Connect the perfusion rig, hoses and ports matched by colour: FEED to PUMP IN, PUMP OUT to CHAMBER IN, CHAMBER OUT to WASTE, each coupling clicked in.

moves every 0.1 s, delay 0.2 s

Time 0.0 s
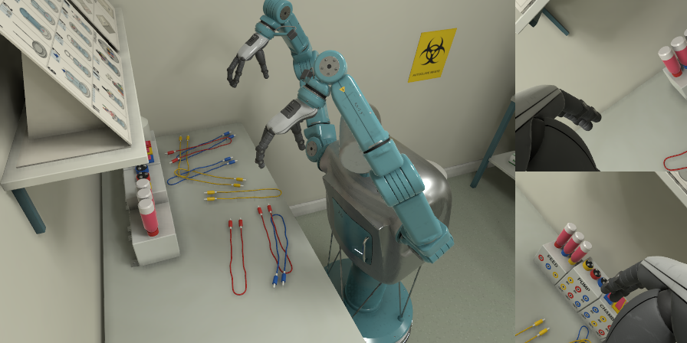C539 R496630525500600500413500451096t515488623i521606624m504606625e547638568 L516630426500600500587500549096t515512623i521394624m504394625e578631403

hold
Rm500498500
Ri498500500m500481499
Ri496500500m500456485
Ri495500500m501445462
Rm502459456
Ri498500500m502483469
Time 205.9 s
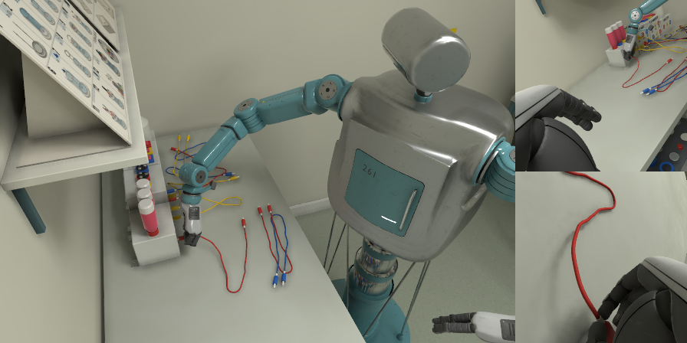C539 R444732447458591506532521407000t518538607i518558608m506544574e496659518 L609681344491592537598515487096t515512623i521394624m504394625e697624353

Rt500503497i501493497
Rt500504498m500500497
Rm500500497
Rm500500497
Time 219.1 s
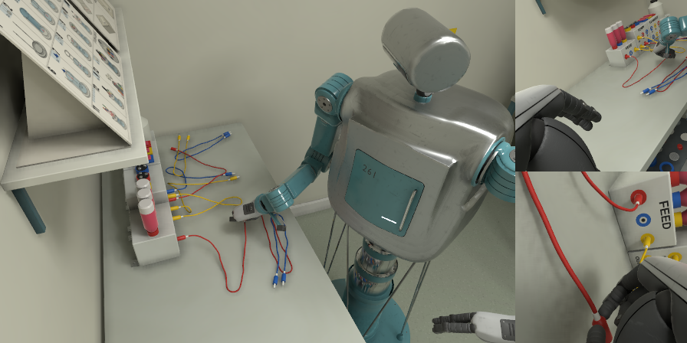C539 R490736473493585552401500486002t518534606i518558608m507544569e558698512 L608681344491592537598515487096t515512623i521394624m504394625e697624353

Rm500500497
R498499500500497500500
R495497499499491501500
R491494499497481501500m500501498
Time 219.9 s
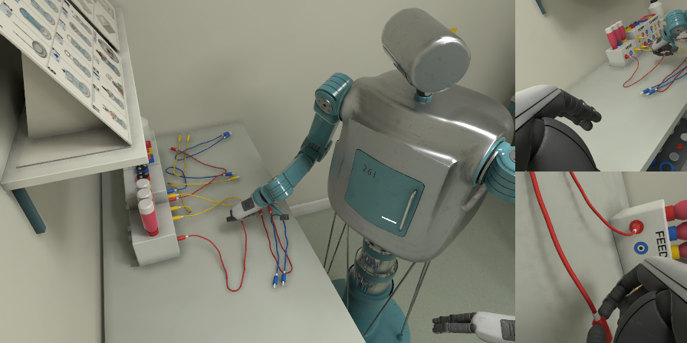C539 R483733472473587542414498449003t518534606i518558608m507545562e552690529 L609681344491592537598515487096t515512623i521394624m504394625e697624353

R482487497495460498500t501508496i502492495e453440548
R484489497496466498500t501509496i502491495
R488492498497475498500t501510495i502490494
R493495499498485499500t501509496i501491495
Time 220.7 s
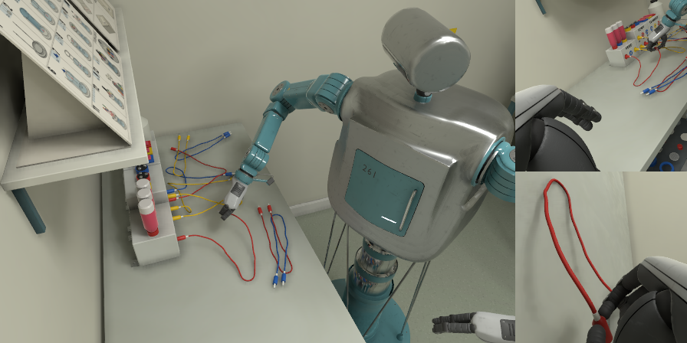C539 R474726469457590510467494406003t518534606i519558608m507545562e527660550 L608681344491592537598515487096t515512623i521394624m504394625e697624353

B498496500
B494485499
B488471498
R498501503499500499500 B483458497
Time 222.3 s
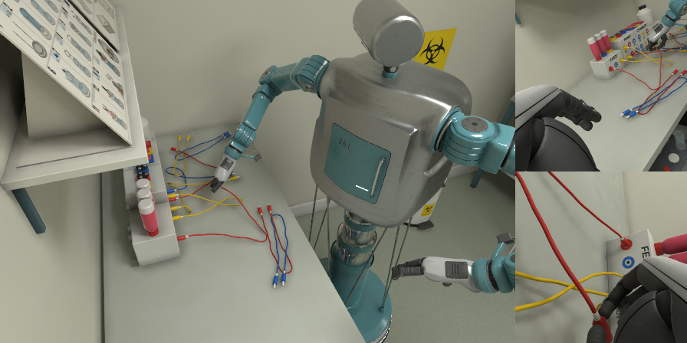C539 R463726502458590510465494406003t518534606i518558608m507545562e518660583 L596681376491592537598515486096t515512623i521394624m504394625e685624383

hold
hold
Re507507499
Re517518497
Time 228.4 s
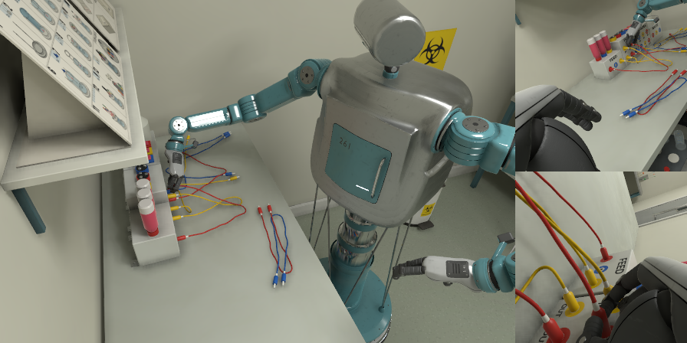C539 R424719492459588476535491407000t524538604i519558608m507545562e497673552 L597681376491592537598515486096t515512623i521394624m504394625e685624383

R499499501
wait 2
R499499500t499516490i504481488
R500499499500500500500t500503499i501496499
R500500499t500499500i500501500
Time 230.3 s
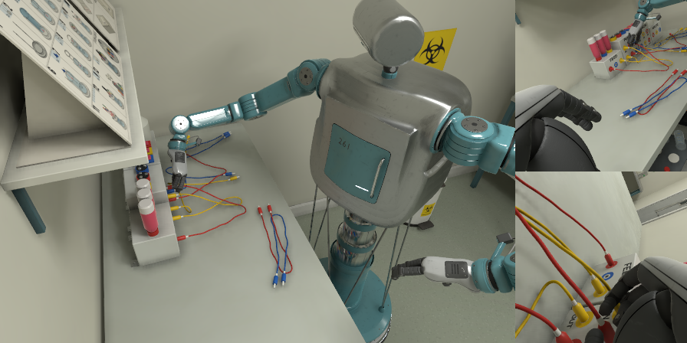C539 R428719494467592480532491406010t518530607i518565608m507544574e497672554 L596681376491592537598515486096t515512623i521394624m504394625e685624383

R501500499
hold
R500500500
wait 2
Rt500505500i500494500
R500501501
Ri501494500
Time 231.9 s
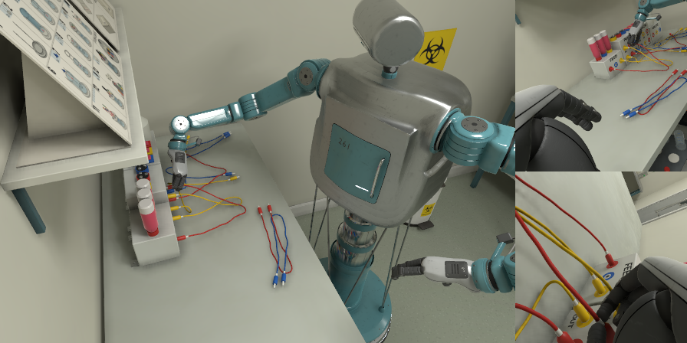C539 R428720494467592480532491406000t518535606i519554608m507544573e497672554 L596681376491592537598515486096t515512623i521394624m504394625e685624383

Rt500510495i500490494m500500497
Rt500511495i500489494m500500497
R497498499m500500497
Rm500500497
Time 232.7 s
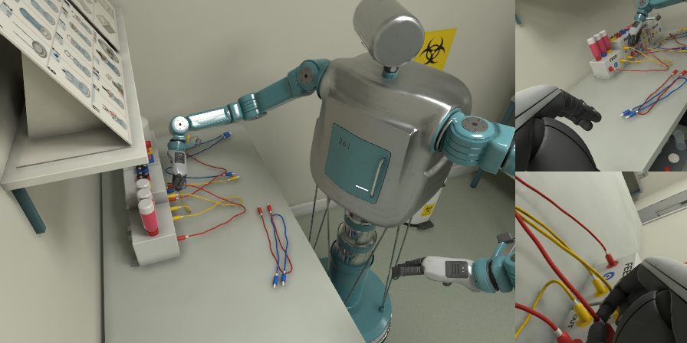C539 R428720493467592480532492406000t518536606i519551608m507544566e497672554 L596681376491592537598515486096t515512623i521394624m504394625e685624383

R487497496m500501498
R486497496
R485496496
R487497496
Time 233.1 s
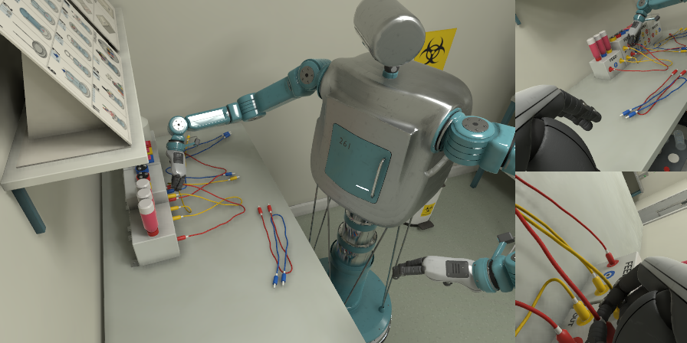C539 R427720493468593481532492406000t519537604i520551607m507545563e495671552 L597681376491592537598515486096t515512623i521394624m504394625e685624383

R488496497499501501500
R490496498
R495496500
R498497501
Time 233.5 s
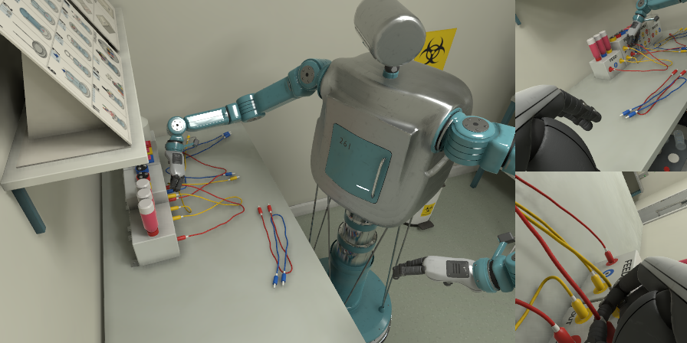C539 R427720493468593481532492406000t519537604i520551606m507545563e495671551 L597681376491592537598515486096t515512623i521394624m504394625e685624383

R501498501
R502498501
hold
hold
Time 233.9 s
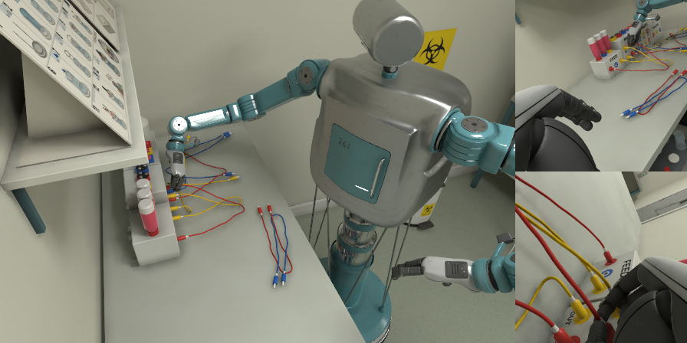C539 R427720493467592480532491406000t518537605i520551607m507545563e496672553 L596681376491592537598515486096t515512623i521394624m504394625e685624383

hold
R500499501t501514492i502486490m500500501
R499499500t500506497i500497496m500499505
Rt500495501i499509500m500499509
R501499501t499491502i498513500m500500507
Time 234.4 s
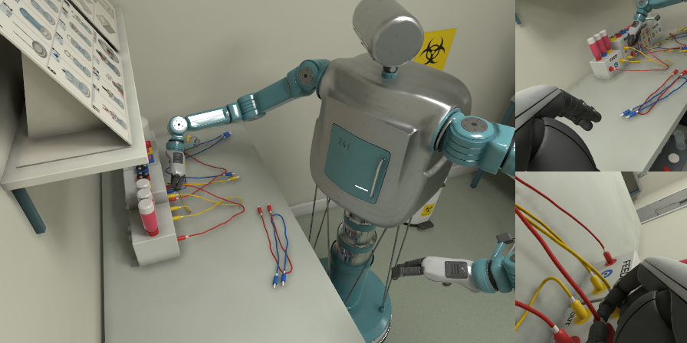C539 R427720493467592480532491406000t518537605i519552607m507545564e496672553 L596681376491592537598515486096t515512623i521394624m504394625e685624383

R506495502t499490503i498513501m500500506
R513492504t500494501i499507501m500499503
R519483506t500499499i500502500m499500502
R522478507t500501499i500499500m499500501
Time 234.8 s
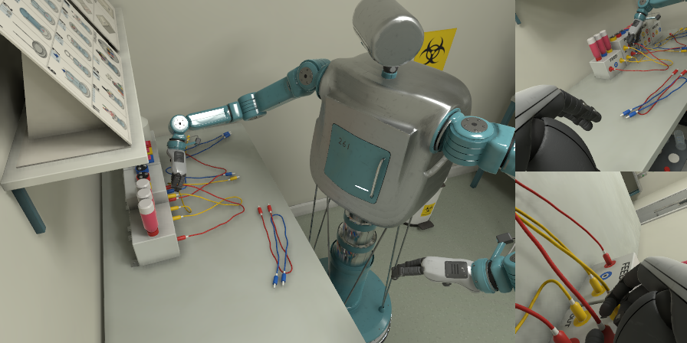C539 R429718494467592480532491406012t517528607i517566608m507544573e498671556 L596681376491592537598515486096t515512623i521394624m504394625e685624383

R515484505m500500501
R506494501
hold
R499500500
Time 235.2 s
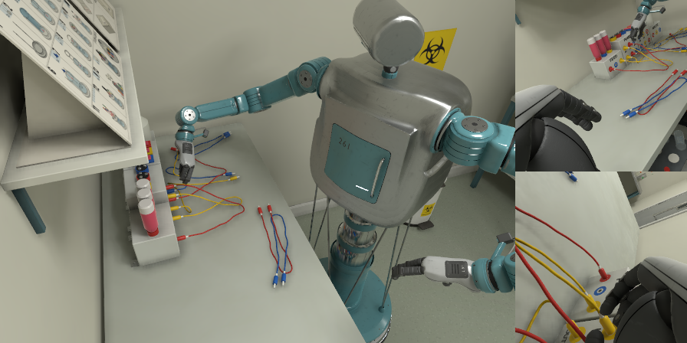C539 R436711496467592480532491406011t517529606i517565608m506543574e501669563 L596681376491592537598515486096t515512623i521394624m504394625e685624383

hold
hold
R506501494501505498500t500497500i500503500
R515502486502511495500t499491501i499509500
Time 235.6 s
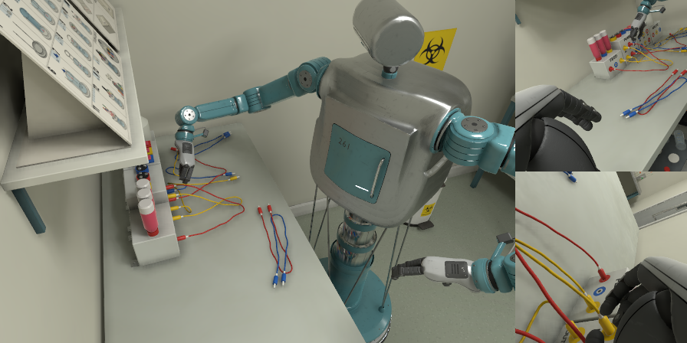C539 R435711496467592480532491406010t517529606i517565608m506543574e501669563 L596681376491592537598515486096t515512623i521394624m504394625e685624383

R527503474503519491500t498486502i498513501
R537504464503526488500t497484509i498516509
R544505458501531485500t498485514i498515515
R547504455499534484500t500490513
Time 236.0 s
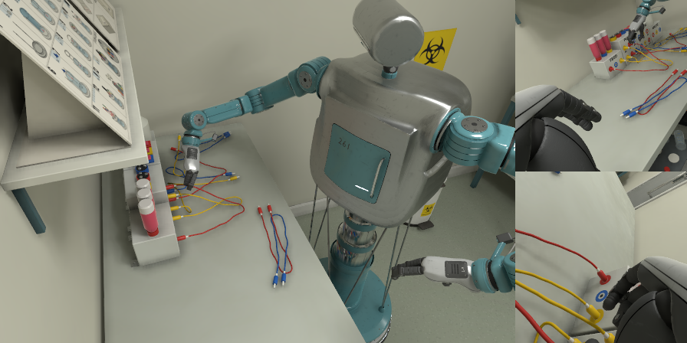C539 R446713487474596492506493400030t516516610i516579611m506543574e504671564 L596681376491592537598515486096t515512623i521394624m504394625e685624383

R547504455497535484500i500504506e521536470
R546505455495536485500e529542460
R546507455493536485500t500499501e536542454
R546508456492536486500e544539451
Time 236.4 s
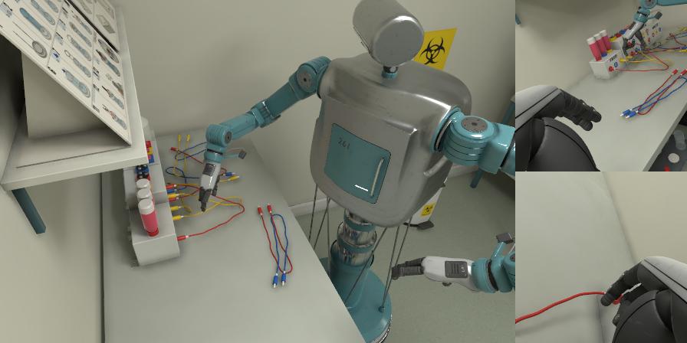C539 R466715468494600496457494410046t516506623i515589624m506543574e513685553 L596681376491592537598515486096t515512623i521394624m504394625e685624383

R546511456490536487500
R547513456489536488500e555524455
R547514456487535490500e546514467
R546514457486535493500e536507474
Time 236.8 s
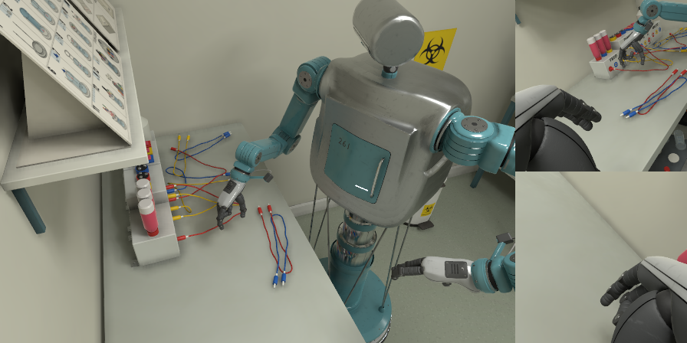C539 R487719449509598481417497444046t515505623i515589624m506543574e533699533 L596681376491592537598515486096t515512623i521394624m504394625e685624383

R544516458485536494500e530504476
R541516460485535496500e524502474
R531519467486531498500e517500476
R520520476488526500500e510499480
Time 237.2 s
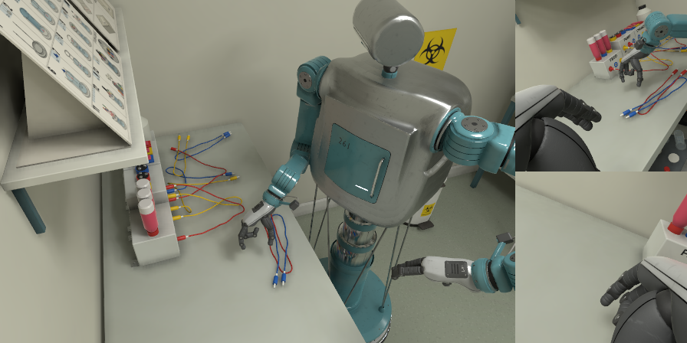C539 R503725433505592461401499486046t515505623i515589624m506543574e544701525 L596681376491593537598515486096t515512623i521394624m504394625e685624383

R510518486491517500500e502499487
R503513494495509500500e498500494
R499507498e497500498
hold
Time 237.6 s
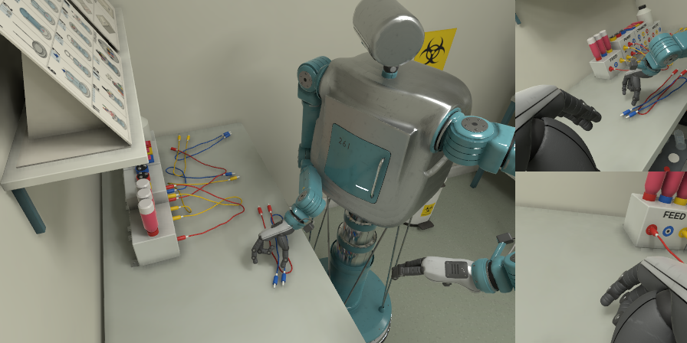C539 R511732423490585448402500518046t515505623i515589624m506543574e549700516 L596681376491592537598515486096t515512623i521394624m504394625e685624383

hold
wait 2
R496507490e486499491
R493513479500499500500e480497482
R492515475e485496478
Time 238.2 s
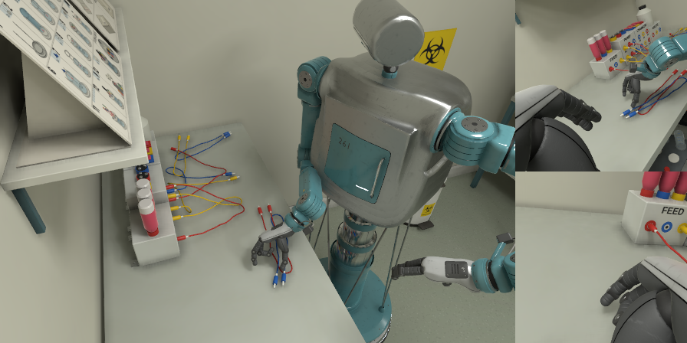C539 R510733423490585448402500519046t515505623i515589624m506543574e547700515 L596681376491592537598515486096t515512623i521394624m504394625e685624383

R496514478e489496480
R498510485e489496485
R498506490e490497490
R499503495
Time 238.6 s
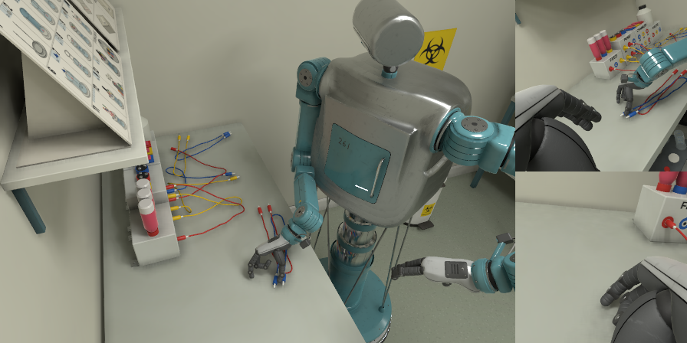C539 R508739413490585448402500518046t515505623i515589624m506543574e541699507 L596681376491592537598515486096t515512623i521394624m504394625e685624383

Rt497500500
hold
hold
R498505501501503500500t499503496i500495492
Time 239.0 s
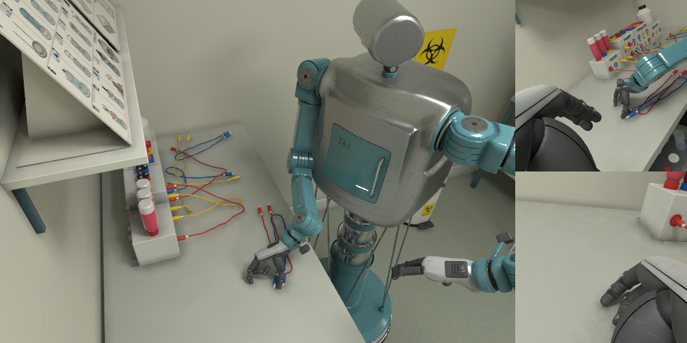C539 R508740411491585447402500518047t516504623i515589624m506543574e539698505 L596681376491592537598515486096t515512623i521394624m504394625e685624383

R496507502501506500500t500508489i501489484e497498494
R495508502501508501500t500512484i501489485e495497493
R494507502500508501500t499512487i501491492e495497492
R495505501500507501500t501511493i501495498e497497492
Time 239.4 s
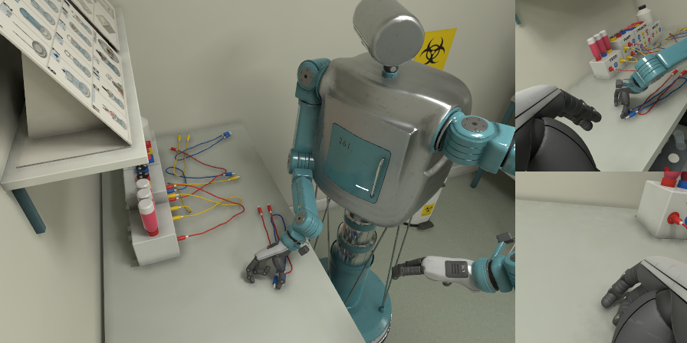C539 R507741412488585448403501523036t517510616i515579612m506543574e538698503 L596681376491592537598515486096t515512623i521394624m504394625e685624383

R495504501500507500500t501505498i501495500e497497492
R495504501500507500500t500504500e497497491
R495504502500508500500t500502500e497497492
R495503502500508500500i500499500e496497492
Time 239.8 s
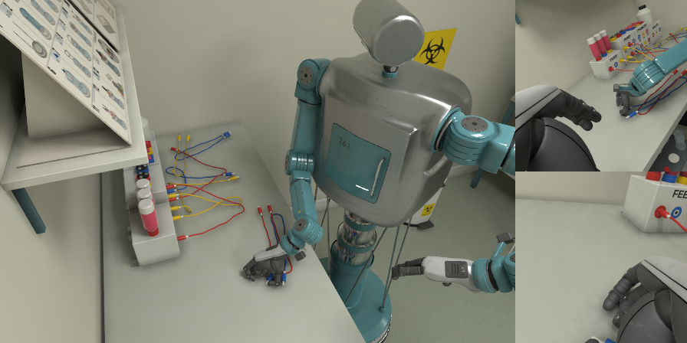C539 R504743412482585450406500534021t517521607i517572608m506543574e537696500 L596681376491592537598515486096t515512623i521394624m504394625e685624383

R495502503501507500500e496498493
R497502503501504500500t499504499i500494498m500500499e498499496
Rt500510497i502489496m500500497
Rt500511497
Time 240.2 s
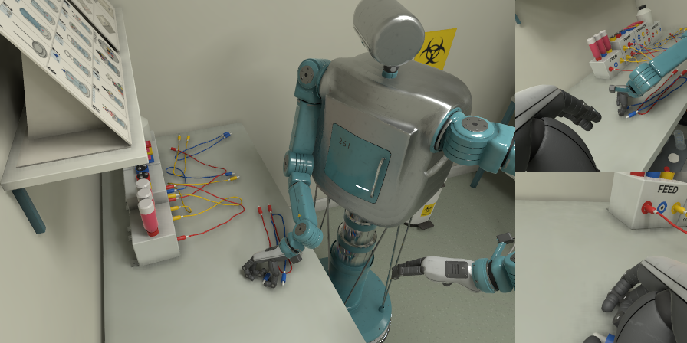C539 R502744413477585452410500543019t518523606i517570607m506543574e536695497 L596681376491592537598515486096t515512623i521394624m504394625e685624383

Rt499497501i499506502m500500501
Rt499492503
Rt498490503m500500503
R500500500t499499502i500498501
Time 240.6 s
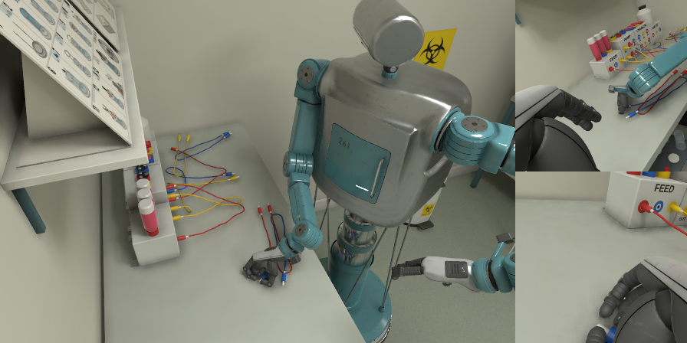C539 R502744413477585452410500543010t518529605i518565606m506543573e536695497 L596681376491592537598515486096t515512623i521394624m504394625e685624383

R501496502500496500500t499502500i500496499m499500500
R503491505500492500500t500510497i502490496m500500497
R508486512500487500500t502517493i503485493
R513486518500483500500t502516493i503486493m500500497
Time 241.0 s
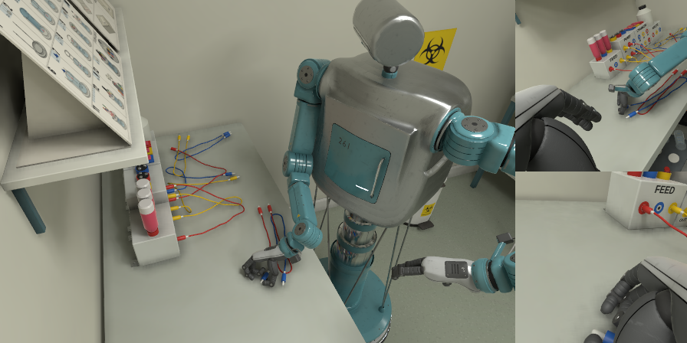C539 R502743413478585452409500542015t517525607i517567607m506543575e535696499 L596681376491592537598515486096t515512623i521394624m504394625e685624383

R514491519500485500500t500495502i499505503m500500502
R511496514500490500500t499489504i498512506
R506499507500495500500t499489505
Ri499505502
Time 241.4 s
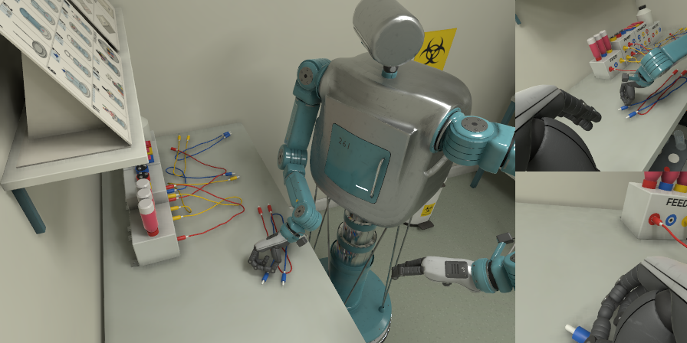C539 R507738420489585448402500521000t518536603i519558604m506543573e532699514 L596681376491592537598515486096t515512623i521394624m504394625e685624383

Ri499501501
hold
Rt500499500i500501500
R500497501500502500500t499494501i499506500
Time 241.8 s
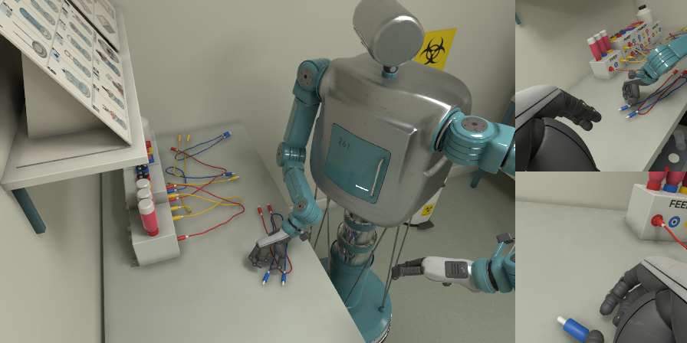C539 R508738421490585448402500518011t518528606i517566608m506543574e532699515 L596681376491592537598515486096t515512623i521394624m504394625e685624383

R499493502500504500500t498488502i499512500
R498490506500508500500t497484506i498515506e502500497
R497488512500512500500t498484512i499517515
R496490514500512500500t499488513i499509513
R496495514500509500500t500493509i500506508
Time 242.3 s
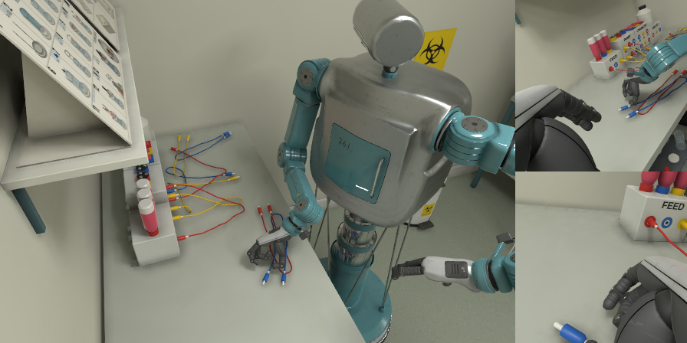C539 R508735423486585449403500526032t515514611i516580612m506543574e533699514 L596681376491592537598515486096t515512623i521394624m504394625e685624383

R497499509500505500500
R499500504
R500500501500501500500t500499501
hold
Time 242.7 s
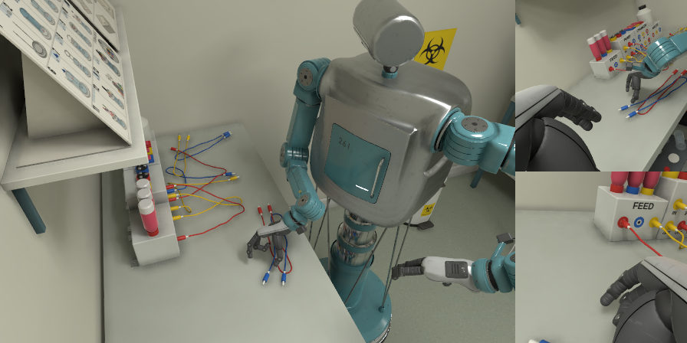C539 R506733428481585451407500537046t515505623i515589624m506543574e534699515 L596681376491592537598515486096t515512623i521394624m504394625e685624383

hold
R497507493
R495513486500501500500
R494515484
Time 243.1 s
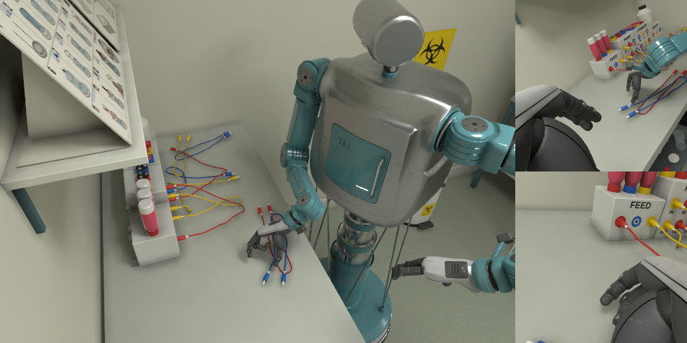C539 R506733428480585451407500537047t515504623i515589624m506543574e535699514 L596681376491592537598515486096t515512623i521394624m504394625e685624383

R494513485
R495511489
R497507493
Rt499500500
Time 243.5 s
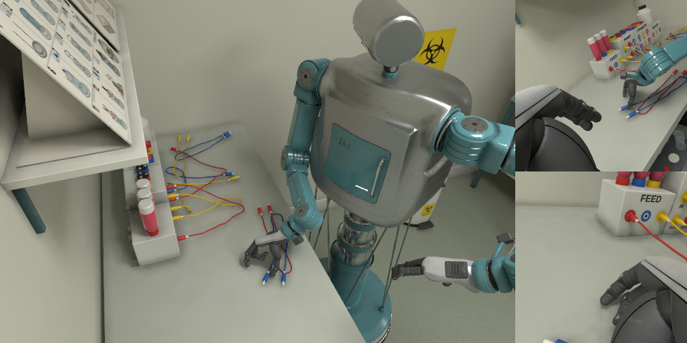C539 R504739422480585451408500538047t515504623i515589624m506543574e535698508 L596681376491592537598515486096t515512623i521394624m504394625e685624383

hold
R500502500t498501500
Rt498501499
hold
R499503500501501501500t500503496i500494491
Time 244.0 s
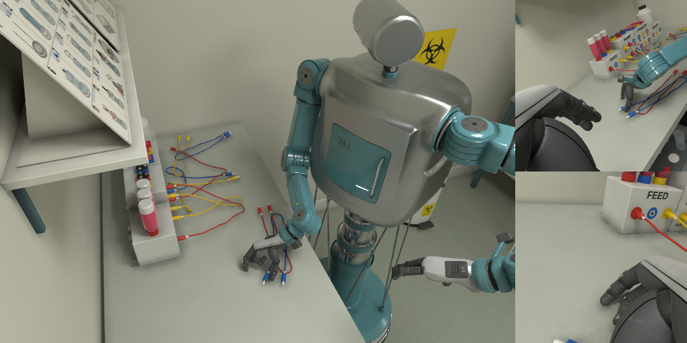C539 R503740420480585450407501538047t515504623i515589624m506543574e535698508 L596681376491592537598515486096t515512623i521394624m504394625e685624383

R499505499501502501500t500508490i500489484
R499507498501503500500t501512485i501489486
R499506498500503500500t500512487i501491492
R499505498500503500500t501511493i501495498
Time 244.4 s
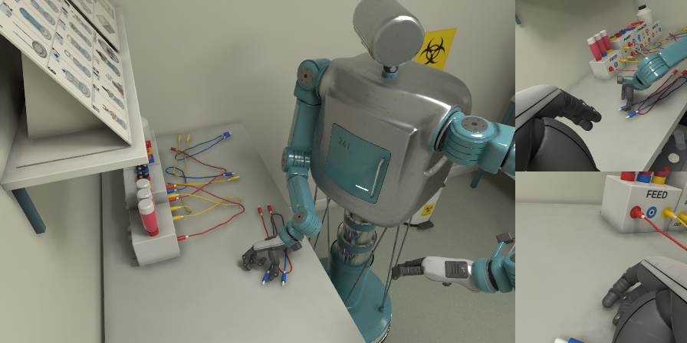C539 R503741420479585452408500540034t516512614i516578610m506543574e536698506 L596681376491592537598515486096t515512623i521394624m504394625e685624383

R499504498500504501500i500497499
R499504497500504500500i500497500e499498492
R499504498500503500500e495497493
R499503499500503500500i500498500e495497494
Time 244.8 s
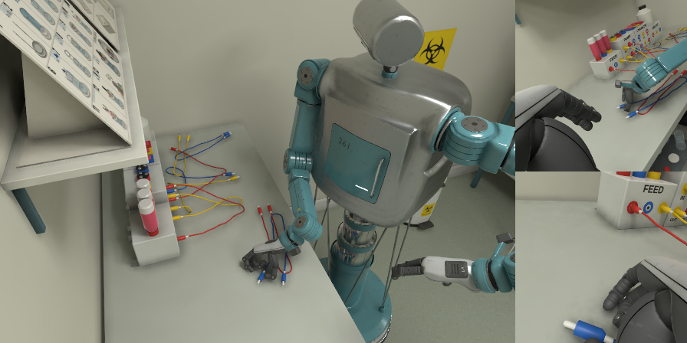C539 R502743419476585453411500545020t517522607i517572608m506543574e536697503 L596681376491592537598515486096t515512623i521394624m504394625e685624383

R500502500500503500500t500499500e496497495
R500502500500503500500t499504499i501493498m500500499e497498496
Rt500510497i502488495m500500497e498499497
Rt500512496i502488495
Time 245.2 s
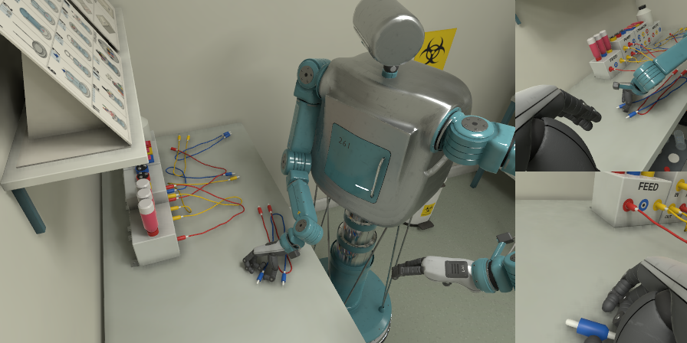C539 R502744419474585453413500548018t517523606i517569607m506543574e534696501 L596681376491592537598515486096t515512623i521394624m504394625e685624383

Rt499497501i499506502m500500502
Rt499491503m500500502
Rt499489504m500500503
Rt499492503
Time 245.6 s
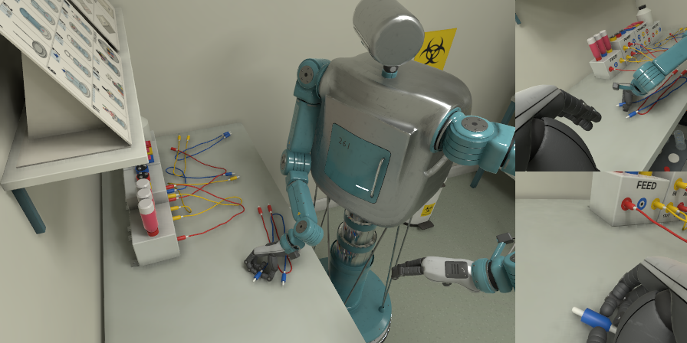C539 R502744419474585454413500549013t517527605i517567607m506543573e534696501 L596681376491592537598515486096t515512623i521394624m504394625e685624383

Rt499494502
R500500500
hold
Rt499499500
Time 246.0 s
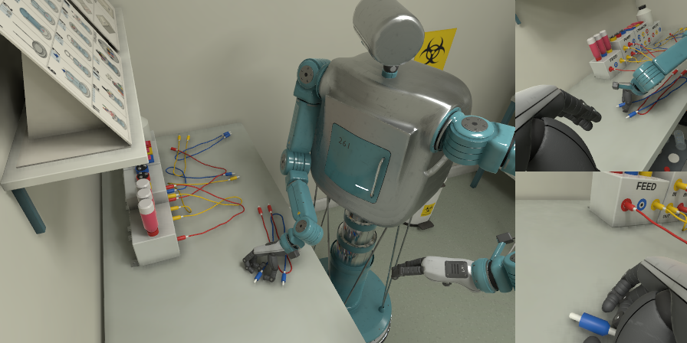C539 R502744419474585454413500549021t517521607i517570607m506543575e534696501 L596681376491592537598515486096t515512623i521394624m504394625e685624383

Rt499500500
Rt499501500
R500501500
Rt498502499
hold
Rt498502499
Rt499502500
Rt500503500i500497500
R501501500t501505500i501495500
R502502500
R503502499i500495500
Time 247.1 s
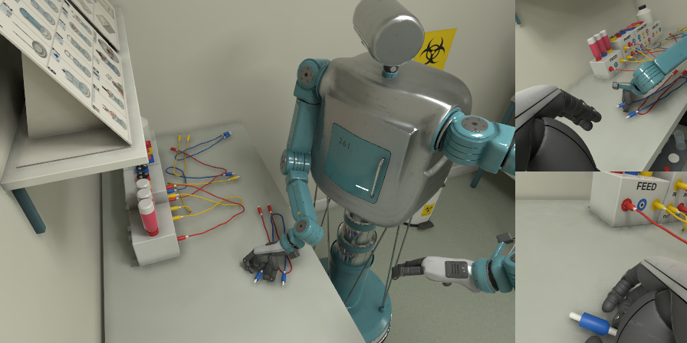C539 R502744419474585454413500549017t517524606i517569607m506543575e534696501 L596681376491592537598515486096t515512623i521394624m504394625e685624383

Ri500495500
Rt499502501
R501501500t500503501i501496501
Rt500504500i501496500
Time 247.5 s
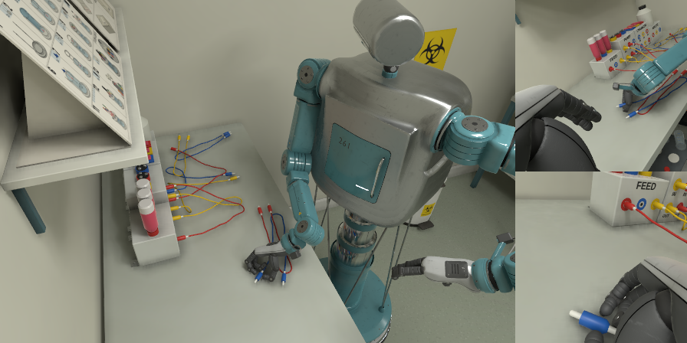C539 R503744419474585454413500549010t518528606i518562607m506543575e535696500 L596681376491592537598515486096t515512623i521394624m504394625e685624383

Rt500504500i501495500
Rt499504500i500495500
Rt499499500i499500500
Rt500504498i501496498m500500498
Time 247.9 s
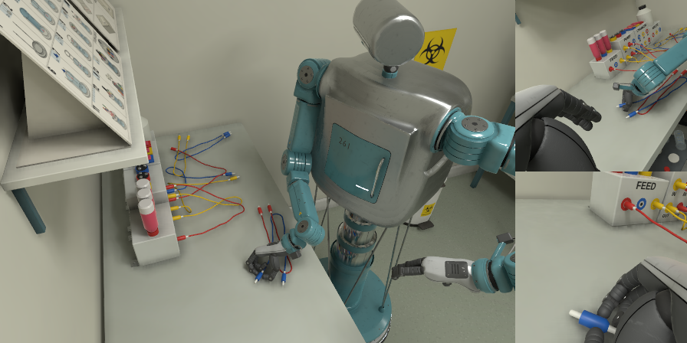C539 R503744419474585454413500549004t518531606i519558608m506543575e535696500 L596681376491592537598515486096t515512623i521394624m504394625e685624383

R500502500t501509496i502492495m500500497
Rt501512495i502489494m500500497
Rt500511495m500500497
Rt500511495i502489494m500500497
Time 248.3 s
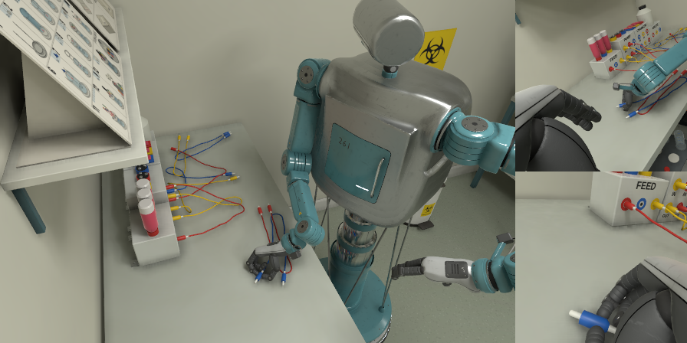C539 R503744419474585454413500549002t519533606i519557607m506543572e535696500 L596681376491592537598515486096t515512623i521394624m504394625e685624383

Rm500500497
Rm500500497
hold
R500496500m500500497
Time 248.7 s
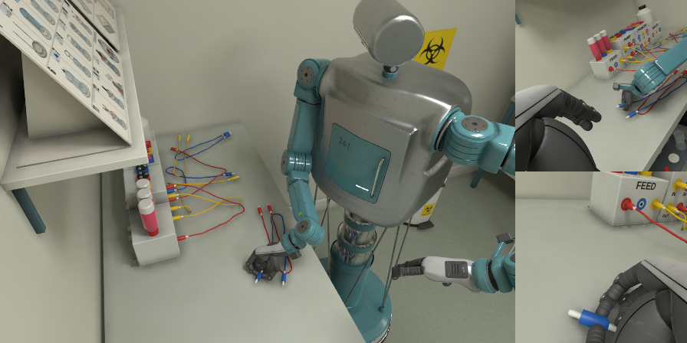C539 R503744419474585454413500549001t518534606i521557608m506543569e535696500 L596681376491592537598515486096t515512623i521394624m504394625e685624383

R500491500
R500484500t501508496i498491495m500500497
R500481500t501504498i497495498m500500497
R500485500t502504498m500501498
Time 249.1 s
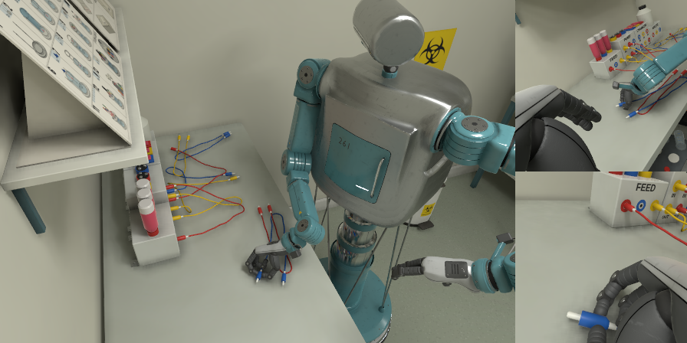C539 R503742419474585454413500549001t517534606i522557608m507543566e535696501 L596681376491592537598515486096t515512623i521394624m504394625e685624383

Ri500494497
Rm500501499
hold
hold
